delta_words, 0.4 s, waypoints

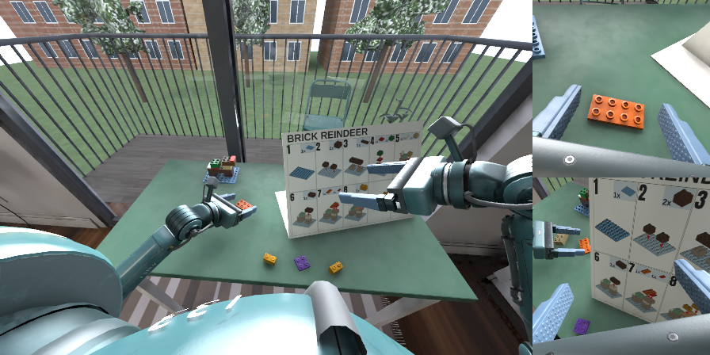R 199 256 271, -54 56 62, 73 -5 68, 110. L -79 450 379, 52 50 69, 80 -1 -60, 83. Base. Camera 483, 0 67 75, 100 0 0

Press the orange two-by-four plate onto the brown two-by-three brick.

R right 0 L right 4 down 15 away 6 close 6 B500500500
